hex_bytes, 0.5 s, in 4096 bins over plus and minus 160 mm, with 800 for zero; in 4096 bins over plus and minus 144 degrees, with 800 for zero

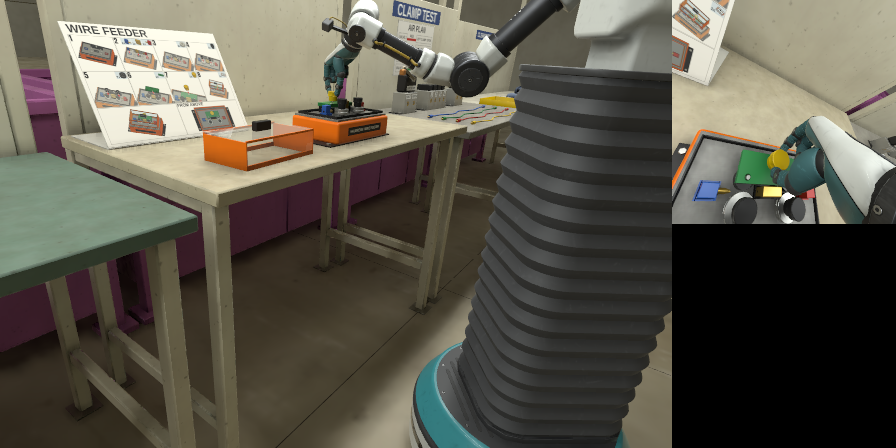R 0 109 1292, 0 100 -1, -54 1 84, 13, tips 16 28 124, 16 68 125, 7 43 65, -10 41 57, -21 41 52. Base. Camera 1089, 2 38 92, 100 -6 0

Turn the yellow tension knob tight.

80C7FA8087FF802A6FFFF80080080080080080080080D7ED7F58137F2800800800800800800
